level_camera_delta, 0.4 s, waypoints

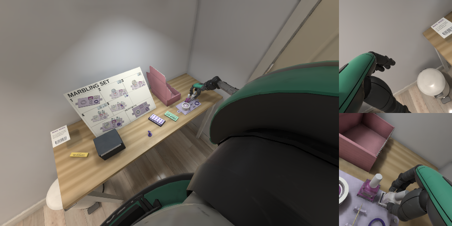R 202 586 663, -16 99 2, -58 -12 81, 18, tips 14 30 124, 23 62 126, 6 64 125, -10 43 56, -22 42 51. L -606 335 -39, 0 100 0, 63 0 -78, 96, tips 15 12 123, 21 -106 124, 4 -106 125, -13 -107 122, -28 -104 102. Base. Head -39 49. Camera 638, 2 77 64, 100 -3 0

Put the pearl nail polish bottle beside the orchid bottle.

R494508502496500483485t503518495i499490497m499492497r500500500l501500500 L500500500500500500500 B500500499
